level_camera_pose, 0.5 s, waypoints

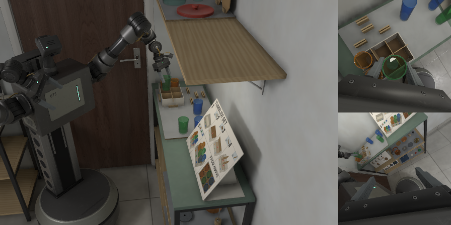R -499 761 1214, 65 73 22, -6 34 -94, 110. L -17 983 1780, 33 91 -25, -60 0 -80, 57. Base. Camera 1964, 0 57 82, 100 0 0
R375690553565573522494534406110 L496746695533591475440500420057 B500500500

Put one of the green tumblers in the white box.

L495748697533591474439500421051
